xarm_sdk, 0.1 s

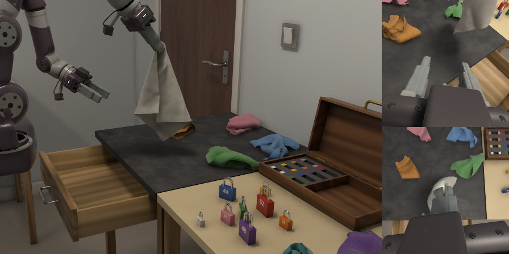R 518 -74 1187, 62 0 -78, 14 -98 11, 2. L 409 151 990, 65 -60 -48, -68 -73 0, 50. Base. Camera -15 -1278 1363, 45 84 -31, 88 -47 2
right.set_servo_cartesian([517.7, -74.3, 1186.6, 172.1, -37.8, 13.1])
right.set_gripper_position(18)
left.set_servo_cartesian([408.6, 151.4, 989.8, -179.7, -61.6, -43.0])
left.set_gripper_position(453)
base.move(0.0, 0.0, 0.0)

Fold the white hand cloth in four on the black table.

right.set_servo_cartesian([521.4, -73.0, 1186.8, 179.1, -38.4, 2.2])
right.set_gripper_position(12)
left.set_servo_cartesian([409.9, 145.8, 988.8, -179.2, -62.5, -42.4])
base.move(-0.2, 0.0, 0.0)
